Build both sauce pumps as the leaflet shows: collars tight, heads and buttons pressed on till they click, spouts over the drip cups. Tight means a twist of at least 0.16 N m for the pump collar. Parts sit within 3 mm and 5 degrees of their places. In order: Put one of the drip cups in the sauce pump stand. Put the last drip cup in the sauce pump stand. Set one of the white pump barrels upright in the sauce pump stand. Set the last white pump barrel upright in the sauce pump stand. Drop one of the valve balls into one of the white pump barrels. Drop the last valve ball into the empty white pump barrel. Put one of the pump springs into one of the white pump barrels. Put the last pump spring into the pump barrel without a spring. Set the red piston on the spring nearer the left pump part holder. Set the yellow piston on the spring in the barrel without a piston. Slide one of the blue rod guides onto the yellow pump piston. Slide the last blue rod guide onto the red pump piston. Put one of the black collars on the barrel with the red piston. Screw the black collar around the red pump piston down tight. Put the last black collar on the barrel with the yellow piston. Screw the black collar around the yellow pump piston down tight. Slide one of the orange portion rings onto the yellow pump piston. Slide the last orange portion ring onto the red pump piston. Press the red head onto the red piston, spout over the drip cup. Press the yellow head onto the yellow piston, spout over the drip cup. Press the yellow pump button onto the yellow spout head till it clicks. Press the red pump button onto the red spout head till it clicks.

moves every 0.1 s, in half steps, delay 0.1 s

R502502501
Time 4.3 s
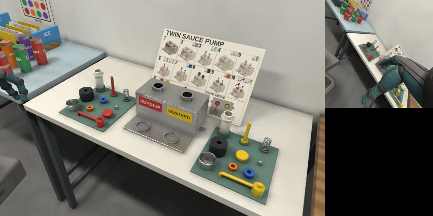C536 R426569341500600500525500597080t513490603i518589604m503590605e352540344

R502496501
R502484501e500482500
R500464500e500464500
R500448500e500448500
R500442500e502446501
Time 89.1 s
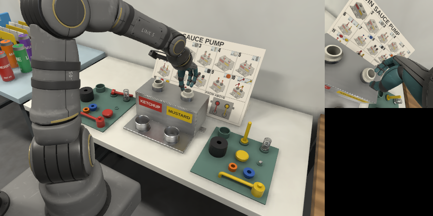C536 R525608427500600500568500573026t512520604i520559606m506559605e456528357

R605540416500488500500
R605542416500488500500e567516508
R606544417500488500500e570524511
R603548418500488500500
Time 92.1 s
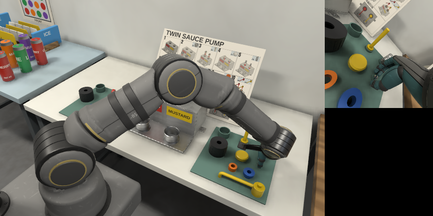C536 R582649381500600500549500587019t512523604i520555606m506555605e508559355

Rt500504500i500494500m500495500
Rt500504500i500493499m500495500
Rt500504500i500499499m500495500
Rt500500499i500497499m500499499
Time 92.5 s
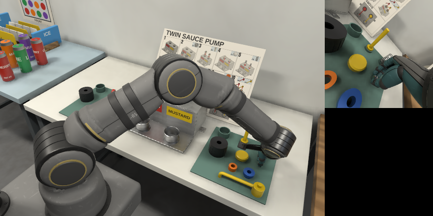C536 R583648381500600501549500587010t512527605i520549606m506551606e508559355

R498504499t501504498i499496499m499497498
Rt501508497i499494498m499495497
Rt501511497i499494498m499494497
Rt501509498i499494498
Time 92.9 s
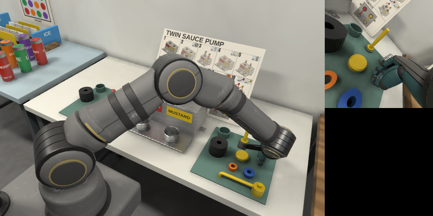C536 R582649382500600501549500587007t512529603i520548605m505551605e507559355

Rm500494497
Rm500493497
hold
hold
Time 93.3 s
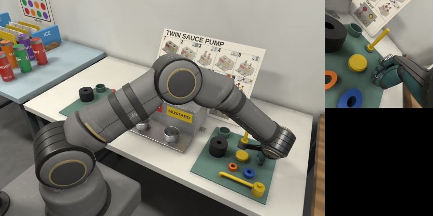C536 R582649381500600501549500587007t512530604i521547605m505551605e507558355

R495486503
R485466514
R461444535
R439436558t502507498m500495498
R420434574
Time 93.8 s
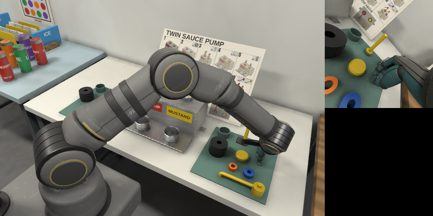C536 R580644383500600500549500587006t512529604i520547605m505549605e505554356

R412434580t501508497
R408436582t501509497
R407436583
R405440585
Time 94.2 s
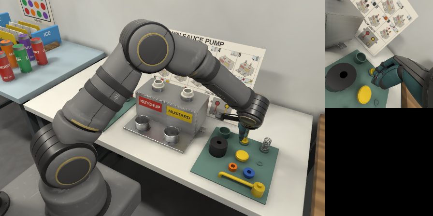C536 R566632396500600501549499587006t513529604i520547605m505549605e492542358

R405440585
R405442585
R407444586
R405446587
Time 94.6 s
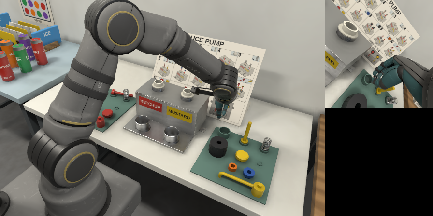C536 R549621411500600501549499587006t513529604i520547605m505549605e478534358

R407448586
R411456581e442486505
R420468571
R444492549
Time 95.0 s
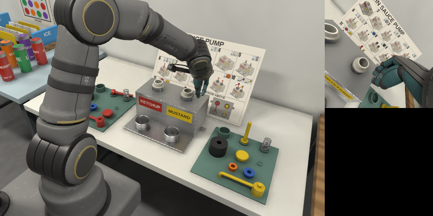C536 R532612426500600500549500587006t513529604i520547605m505549605e467530358

R469512529
R491520511
hold
hold
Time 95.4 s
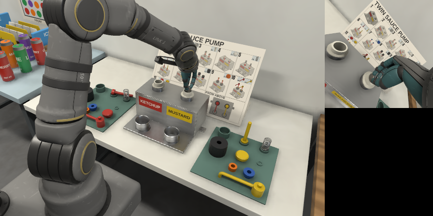C536 R525611433500600500549500587006t513529604i520547605m505549605e464530360

hold
Rt500507498i499496499m500497499
Rt500502500i500499500m500499500
Rt500499500i500501500m500501500
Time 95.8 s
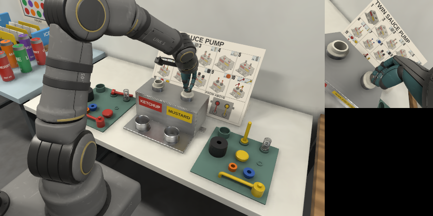C536 R525612433500600500549500587007t513529604i520547605m505549605e464530360

Rt500499500i500501500
Rt500498500i500502500m500502500
Rt500498500i500503500m500503500
Rt500495500i500507500m500506500
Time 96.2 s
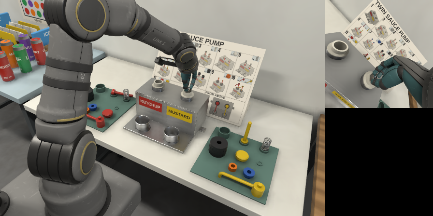C536 R525612433500600500549500587011t512527604i521549606m505551605e464530360

Ri500508500
Rt500496500m500504500
Ri499503500
hold
